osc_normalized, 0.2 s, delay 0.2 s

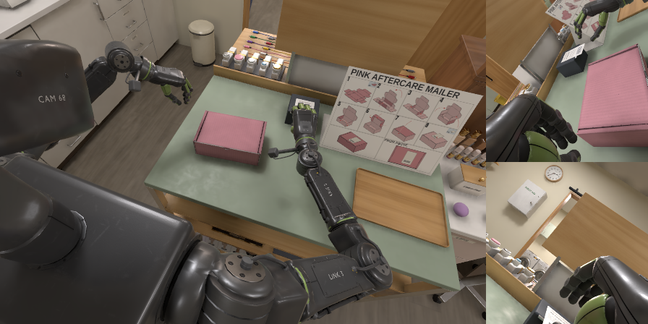R 647 -214 981, 74 23 -64, 60 22 77, 31, tips 15 23 124, 21 70 125, 4 70 125, -12 70 121, -27 72 109. L 538 162 1014, 11 -13 -98, -62 77 -18, 8, tips 15 -36 124, 21 -58 125, 4 -59 125, -13 -60 122, -28 -63 109. Base. Camera 23 -219 1580, 53 15 -83, 35 -94 5

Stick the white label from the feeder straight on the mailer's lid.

[0.032, -0.083, -0.099, 0.038, -0.094, -0.128, 0.36, 0.000, 0.000, 0.000, 0.000, 0.000, 0.000, 0.000, 0.000, 0.000, 0.000, 0.000, 0.000, 0.000, 0.000, 0.000, 0.002, 0.004, 0.000, 0.000, 0.000, 0.000, 0.78, 0.000, 0.000, 0.000, 0.000, 0.000, 0.000, 0.000, 0.000, 0.000, 0.000, 0.000, 0.000, 0.000, 0.000, 0.000, 0.000, 0.000, 0.000]
